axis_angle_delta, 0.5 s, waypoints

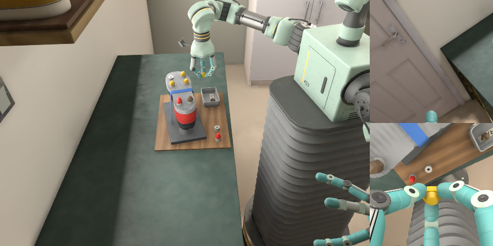R 436 -245 278, -1 0 -100, -95 -31 1, 14, tips 0 -15 146, 14 8 146, -13 8 146. L 359 477 370, 89 -45 -7, -45 -89 -2, 142, tips 0 82 147, 71 -41 147, -71 -41 147. Base. Camera 679 778 927, -11 -75 -65, -98 20 -6

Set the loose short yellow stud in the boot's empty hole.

right position: 10.1 -12.1 -0.3; rotation: 0.00 -0.01 1.00 38.4; gripper: 0.0; thumb: 0.0 1.1 -0.5; index: -1.3 -0.8 -0.7; middle: 1.3 -0.7 -0.7
left position: 0.0 0.0 0.0
base: 0.0 0.0 0.0
